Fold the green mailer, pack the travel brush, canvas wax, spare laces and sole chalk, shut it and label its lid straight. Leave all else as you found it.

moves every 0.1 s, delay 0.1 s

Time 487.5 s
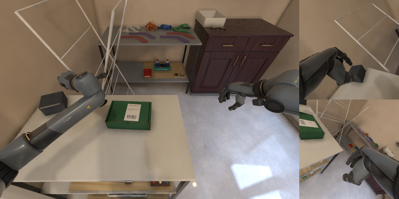C546 R585608350497600506462493592031t517523623i526570625m506571625r485571621e625530246 L409605374461587530575549455016t517477623i526431625m506456575r487459566e398596275 E500546

R500481500e500480501 L500481500e500480500
R500480500e500479501 L500480500e500480500
R500479500e500479500 L500479500e500479500
R500480500e500480500 L500480499e500480500
R500481500e500480500 L500481499e500480500
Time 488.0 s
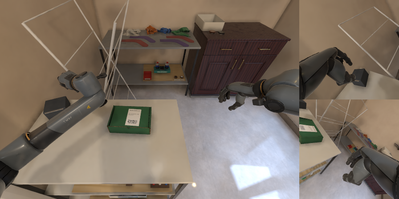C546 R585608350497600506462493592031t517523623i526570625m506571625r485571621e625530246 L409605374461587530575549455016t517477623i526431625m506456575r487459566e398596275 E500546

R500480500e500480500 L500480500e500480501
R500479500e500480500 L500480500e501480501
R500481500e500480500 L499481500e501480500
R500480499e500480500 L500479500e500480501
R500479500e500480500 L500479500e500479501
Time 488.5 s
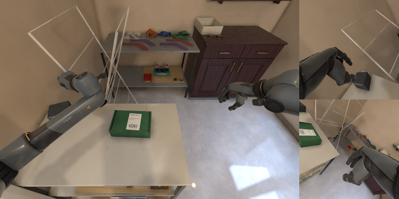C546 R586608350497600506462493592031t517523623i526570625m506571625r485571621e625530246 L409605374461587530575549455016t517477623i526431625m506456575r487459566e398596275 E500546

R500480500e500480500 L500480500e500480500
R500480500e500480500 L500480500e501480500
R500480500e500480500 L500480500e501480500
R500480500e500480500 L500480500e500480500
R500481500e500480500 L500481499e500480500
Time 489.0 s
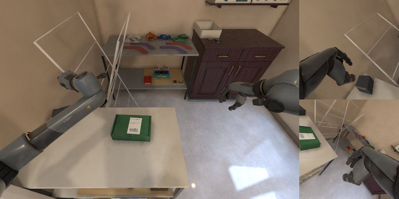C546 R586608350497600506462493592031t517523623i526570625m506571625r485571621e625530246 L409605374461587530575549455016t517477623i526431625m506456575r487459566e398596275 E500546

R500481500e500480500 L500481499e500480500
R500479500e500480500 L500479500e500479501
R500480500e500480500 L500480500e501480501
R500481499e500480500 L500481500e501480500
R499480500e500479500 L500480500e500479500
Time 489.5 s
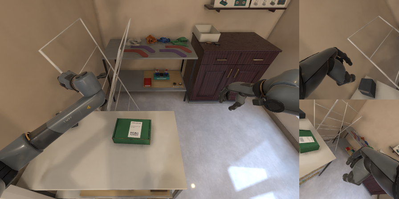C546 R586608350497600506462493592031t517523623i526570625m506571625r485571621e625530246 L409605374461587530575549455016t517477623i526431625m506456575r487459566e398596275 E500546

R500479500e500479500 L500479500e500479500
R500479500e500479500 L500479500e500479500
R500481500e500479501 L500482500e500480500
R500486500e500480502 L500486500e500481499
R500490500e500485502 L500490499e500486499
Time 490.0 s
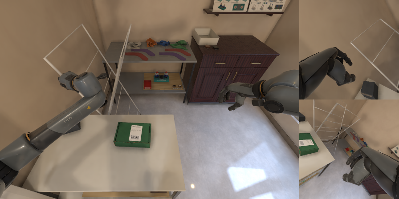C546 R585608350497600506462493592031t517523623i526570625m506571625r485571621e625531246 L409606374461587530575549455016t517477623i526431625m506456575r487459566e398597275 E500546

R500494500e500492500 L500493500e500493500
R500497500
hold
hold
hold
B495500499
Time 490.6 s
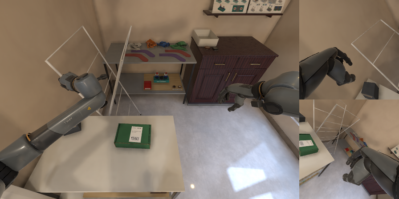C546 R586609350497600506462493592031t517523623i526570625m506571625r485571621e625530246 L409606374461587530575549455016t517477623i526431625m506456575r487459566e398597275 E500546

B484500495
B470500490
L500496493 B457501485
B448501482
B442501481
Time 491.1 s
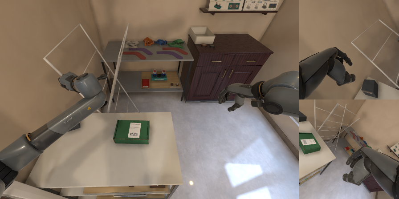C546 R586610349497600505462494592031t517523623i526570625m506571625r485571621e625530240 L409607373461587529575549455016t517477623i526431625m506456575r487459566e398596270 E500546

B440501482
B443501482
B450501484
B459501487
B472500491
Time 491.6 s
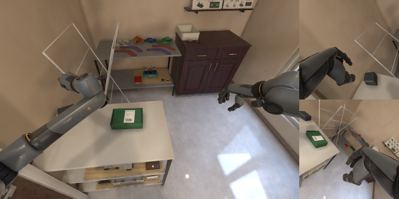C546 R586609350497600506462493592031t517523623i526570625m506571625r485571621e625530245 L409606374461587530575549456016t517477623i526431625m506456575r487459566e398597275 E500546

B486500497
B496500498
B500500493
B499500486
B498500479
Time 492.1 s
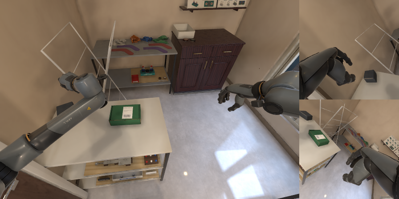C546 R586609350497600506462494592031t517523623i526570625m506571625r485571621e625530245 L409607374461587530575549455016t517477623i526431625m506456575r487459566e398596275 E500546

L502497496 B496500473
B495500468
R502499497 L502498498 B495500463
B494500458
B493500453
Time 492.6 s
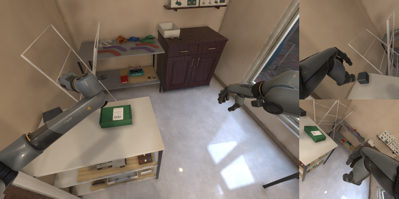C546 R586609350497600506462493592031t517523623i526570625m506571625r485571621e625530245 L409606375461587530575549455016t517477623i526431625m506456575r487459566e399597277 E500546

B493500448
R501499498 L501499499 B492501442
B491501438
B491501434
B490501431
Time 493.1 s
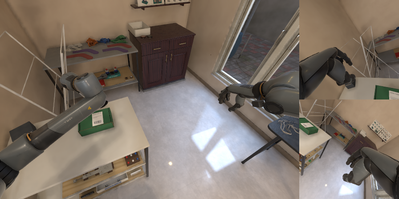C546 R586609350497600506462493592031t517523623i526570625m506571625r485571621e625530242 L409606374461587530575549455016t517477623i526431625m506456575r487459566e399597277 E500546

B489501427
R499500500 B489501424
L500500499 B489501421
R501500498500501500500 B489501419
B489501418
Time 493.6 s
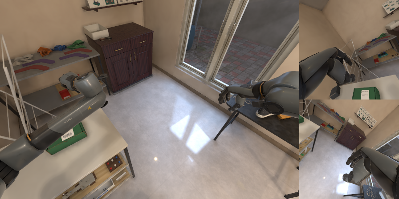C546 R586609350497600506462493592031t517523623i526570625m506571625r485571621e626530241 L409606374461587530575549455016t517477623i526431625m506456575r487459566e400597278 E500546

B488501417
R499499500 L500500500 B488501415
B488501414
B488501414
B488501415
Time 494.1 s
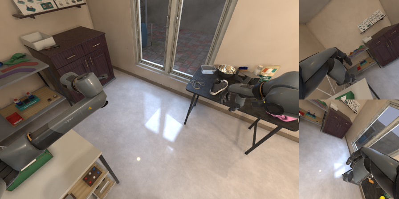C546 R586609349497600506463494593031t517523623i526570625m506571625r485571621e626530241 L409606374461587530575549455016t517477623i526431625m506456575r487459566e400597278 E500546

B488501417
B488501418
B488501419
B489501421
B489501423
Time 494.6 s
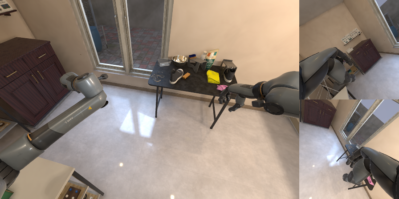C546 R586609350497600506463493593031t517523623i526570625m506571625r485571621e625530241 L409606374461587530575549455016t517477623i526431625m506456575r487459566e400597278 E500546

L499500500 B490501426
B490501431
B491501434
B491501438
B492501442
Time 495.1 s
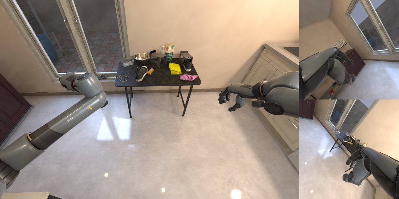C546 R586609350497600506463493593031t517523623i526570625m506571625r485571621e625530242 L409606374461587530575549455016t517477623i526431625m506456575r487459566e399597277 E500546

R499500500 L499500499 B492501447
B493501452
B494501457
L498500500 B495501462
R498500501 B496501468
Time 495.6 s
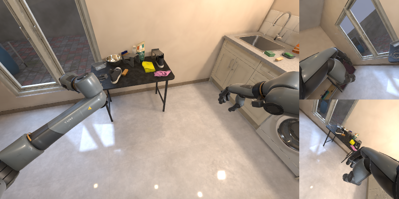C546 R586609350497600506463493593031t517523623i526570625m506571625r485571621e625530246 L409606374461587530575549455016t517477623i526431625m506456575r487459566e398597275 E500546

B497501474
B497501479
L499500500 B498501485
R499499500 L498500499 B499501492
hold
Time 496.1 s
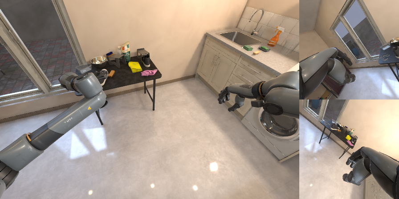C546 R586609350497600506463493593031t517523623i526570625m506571625r485571621e625530246 L409606374461587530575549455016t517477623i526431625m506456575r487459566e398597275 E500546

R499500501500499499500 B503501497
R499500501 B508501493
R500500502500500500500 B512501488
B517501482
B522500477
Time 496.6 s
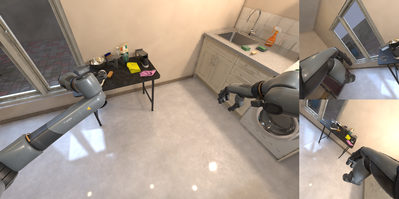C546 R586609350498600506462493592031t517523623i526570625m506571625r485571621e625530248 L409606374461587530575549455016t517477623i526431625m506456575r487459566e398597277 E500546

R501501501 L502500502 B526500471
R501501501 B530499466
B535499463
L501501501 B539498459
B542498457
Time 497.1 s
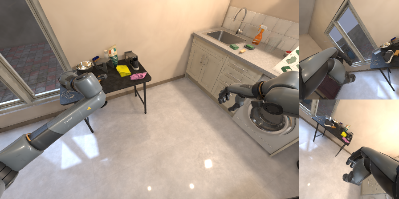C546 R586609350498600506462493592031t517523623i526570625m506571625r485571621e625530247 L409606374461587530575549455016t517477623i526431625m506456575r487459566e399597279 E500546

B546497454
B551497452
R501501501 B553497450
B556496450
B559496447
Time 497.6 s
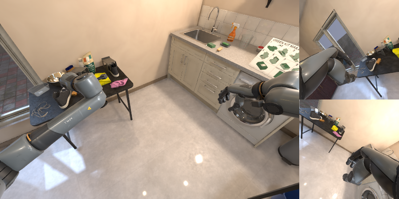C546 R586609350498600506462493592031t517523623i526570625m506571625r485571621e626530247 L409606374461587530575549455016t517477623i526431625m506456575r487459566e399597280 E500546

B562496446
L502499501 B564495446
B566495444
R502501501 B567495446
B569495446
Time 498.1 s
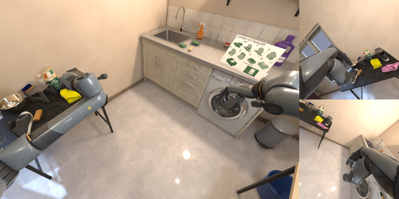C546 R586609350498600506462493592031t517523623i526570625m506571625r485571621e626530247 L409606374461587530575549455016t517477623i526431625m506456575r487459566e400597281 E500546

B570495445
B571495444
B571495444
B570495444
B570495444
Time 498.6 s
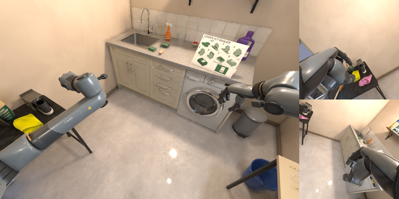C546 R586609350498600506462494592031t517523623i526570625m506571625r485571621e626530247 L409606374461587530575549455016t517477623i526431625m506456575r487459566e400597281 E500546

B568496445
L501499498 B568496446
B567496447
B566496447
B564496448
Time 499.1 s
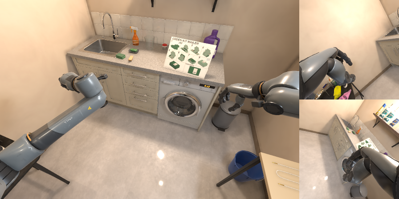C546 R586609350498600506462494592031t517523623i526570625m506571625r485571621e626530247 L409606374461587530575549455016t517477623i526431625m506456575r487459566e400597281 E500546

B562496450
B559497453
B557497457
B554497459
B551498461
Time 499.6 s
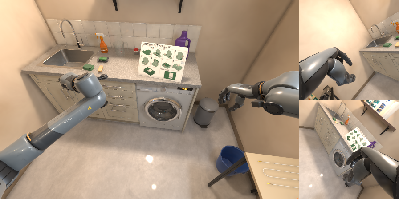C546 R586609350497600506462494592031t517523623i526570625m506571625r485571621e625530246 L409606374461587530575549455016t517477623i526431625m506456575r487459566e399597280 E500546

B547498465
L500499498 B544498468
B540499470
R500499498 B536499475
B532499477
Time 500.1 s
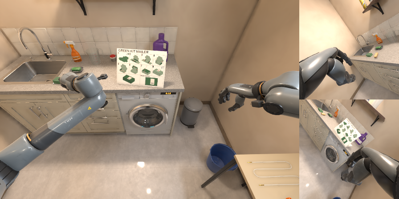C546 R586609350497600506462494592031t517523623i526570625m506571625r485571621e625530246 L409606374461587529575549455016t517477623i526431625m506456575r487459566e399597278 E500546

L499499498 B528499480
B523500485
R499499499 L499499498 B519500489
B514500491
B510500492
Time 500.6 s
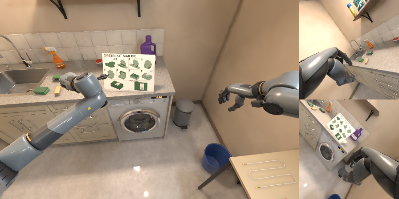C546 R585609350497600506462494592031t517523623i526570625m506571625r485571621e625530246 L409606374461587529575549455016t517477623i526431625m506456575r487459566e398597275 E500546

B505500495
B503500498
B507500499
B514500500
B522500503
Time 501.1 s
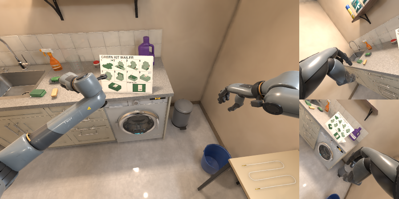C546 R586609350497600506462493592031t517523623i526570625m506571625r485571621e625530249 L409606375461587530575549456016t517477623i526431625m506456575r487459566e398597278 E500546

B530500507
B538501510
B544501512
B549501512
B554501511
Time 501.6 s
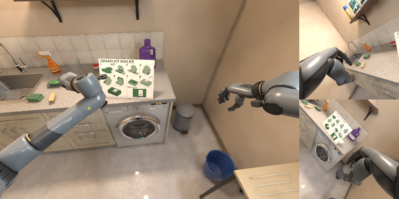C546 R585609350497600506462493592031t517523623i526570625m506571625r485571621e625530250 L409606374461587530575549455016t517477623i526431625m506456575r487459566e398597277 E500546

B558501512
B562501512
B564501512
B566502512
B567502511
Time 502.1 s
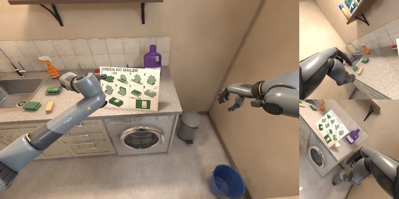C546 R585609350497600506462493592031t517523623i526570625m506571625r485571621e624530251 L409606374461587530575549455016t517477623i526431625m506456575r487459566e397597278 E500546

B566501509
B564501508
B562501510
B558501510
B555501507
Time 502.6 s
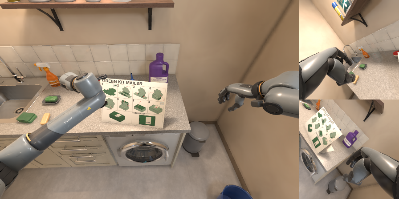C546 R585609350497600506462494592031t517523623i526570625m506571625r485571621e624530250 L409606374461587530575549455016t517477623i526431625m506456575r487459566e398597277 E500546

B550501507
B545501506
B538501505
B532501503
B524501502
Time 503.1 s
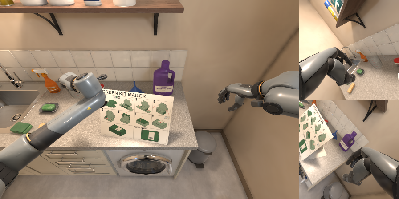C546 R586609350498600506462494592031t517523623i526570625m506571625r485571621e625530247 L409607374461587529575549455016t517477623i526431625m506456575r487459566e398597275 E500546

B517501500
B509501500
hold
hold
hold
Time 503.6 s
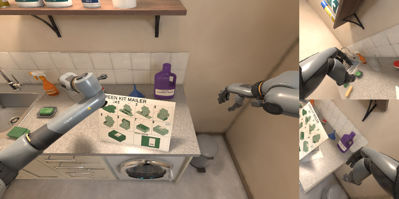C546 R585609350497600506462494592031t517523623i526570625m506571625r485571621e625530246 L409606374461587529575549455016t517477623i526431625m506456575r487459566e398597274 E500546

hold
hold
hold
hold
hold
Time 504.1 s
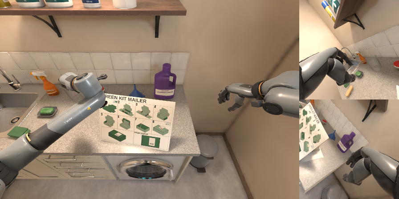C546 R586609350497600506462494592031t517523623i526570625m506571625r485571621e625530246 L409606374461587530575549455016t517477623i526431625m506456575r487459566e398597274 E500546

hold
hold
Lt500501500i500498500m500500501 B500500500
Lt500509502i501489502m500499512r500501505
Lt500521501i502476501m500488532r500499524
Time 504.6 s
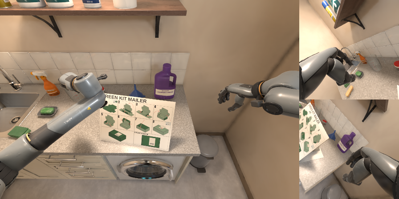C546 R586609350497600506462493592031t517523623i526570625m506571625r485571621e625530247 L409606374461587530575549455017t517477624i526430625m506456576r487459566e398597275 E500546

Lt501528500i503472500m500458546r499473549
Lt500527497i502475497m500445537r496439549
Lt500518497i502485497m500455517r495439530
Lm500475502r497463507
Lm500487499r499484498
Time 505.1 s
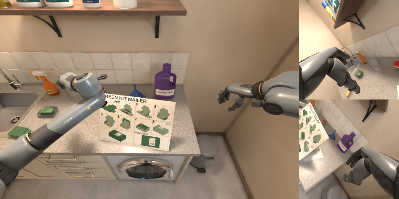C546 R586609350497600506462493592031t517523623i526570625m506571625r485571621e625530247 L409606374461587530575549455095t517511622i529395624m506403625r483404623e398597275 E500546

Lr499492498
hold
hold
L502500500499501500500t500497501i500502501m500501500r500500499
L514500501496506499500t500488502i499510501m500506500r501506500
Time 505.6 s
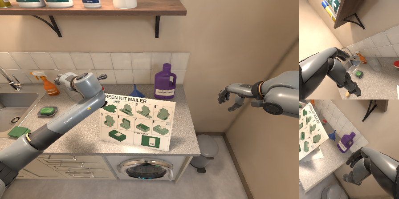C546 R586609350497600506462493592031t517523623i526570625m506571625r485571621e625530246 L409606374461587530575549455096t517513622i529394623m506393625r482393621e398597275 E500546

L527499503493512497500t500483502i498516501m500512500r501512500
L532499503491515496500t500485501i499511500m500512500r501513500
L533499503490515496500t500490500i499510500m500512500r501512500
L533499504491515496500t500490499i499511500m500512500r501512500e505496510
L532499504491515497500t500488500i499512500m500512500r501513500
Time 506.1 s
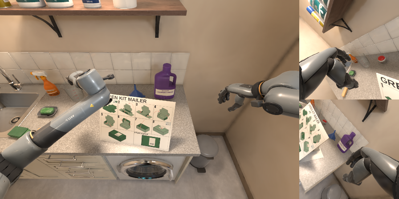C546 R585609350497600506462493592031t517523623i526570625m506571625r485571621e625530246 L424606376472593524564536432067t517494624i527411625m506409625r483409621e401596279 E500546

L532499503491515497500t500488500i499511500m500512500r501512500
L533500503490515496500t500489500i499511500m500512500r501512500
L533500504490515496500i500505500m500511500r501510500
L533500504491515496500t500498500i500505500m500505500r500505500
L533501504491515496500t500498500m500504500r500503500
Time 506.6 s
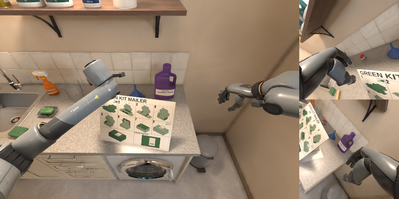C546 R586609350498600506462493592031t517523623i526570625m506571625r485571621e625530247 L442607377484598513544519412035t517479624i526427625m506427625r485427621e406595285 E500546

L533501504490515496500t501494499i500506499e511494514
L533502504490515496500t500499500i500501500
L533503503491515496500
L533504503491515496500
L533505504491515496500t500501500
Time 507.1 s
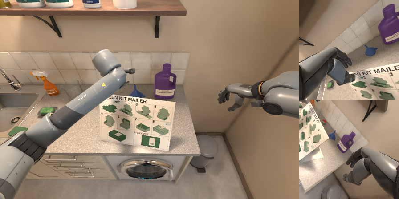C546 R586609350498600506462493592031t517523623i526570625m506571625r485571621e625530246 L461608379492600498517499402030t517477624i526430625m506429625r485429621e414593293 E500546

L533505504491515496500
L533506504491515496500
L533506504491515496500
L531505503491514497500
L520503501495509498500
